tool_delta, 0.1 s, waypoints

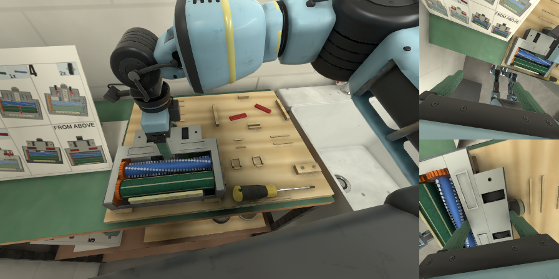R -109 333 265, 0 100 4, -11 -4 99, 86. L -320 100 94, 0 100 0, 98 0 21, 110. Base. Head -12 52. Camera 411, 0 79 62, 100 0 0

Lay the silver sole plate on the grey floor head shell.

R501500502502500500490 L501500500 B499500500 E502500
